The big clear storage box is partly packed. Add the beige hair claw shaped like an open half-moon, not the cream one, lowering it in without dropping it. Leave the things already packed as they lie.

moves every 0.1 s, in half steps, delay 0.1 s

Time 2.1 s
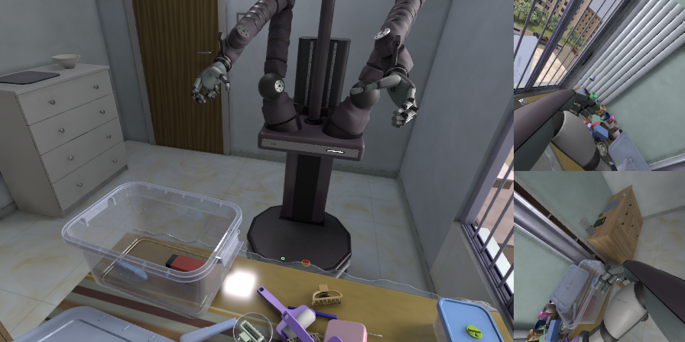C531 R466571488530536412408537484069t515498640i524583641m506582640r491532569l478532562e522504607 L573557432418524448444483581114t515524637i521391641m504391641r487390636l472389618e635501556

R541530410507454510500t500496499
R542530412507454512500
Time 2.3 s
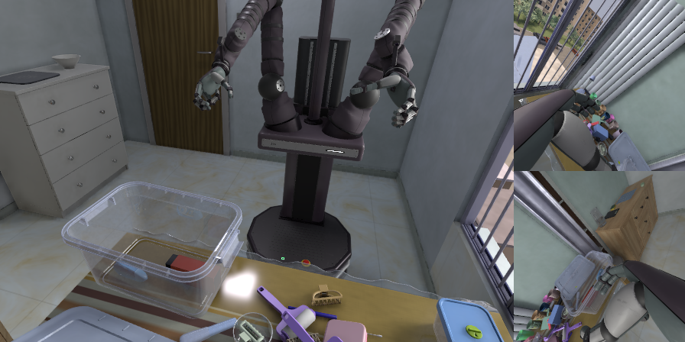C531 R470574480542539418411535471067t515501640i524583640m506583640r491532570l478532562e510502603 L573557432418524448444483581114t515524637i521391641m504391641r487390636l472389618e635501556

R542530412507454512500
R544530411505456514500
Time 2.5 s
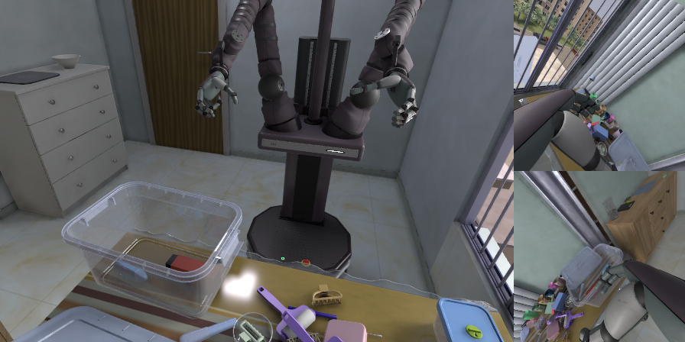C531 R474577472551543425414533460069t515500640i524584641m506584641r491532570l478532563e499502598 L573557432418524448444483581114t515524637i521391641m504391641r487390636l472389618e635501556

R544530411505456516500
R545530410503456518500
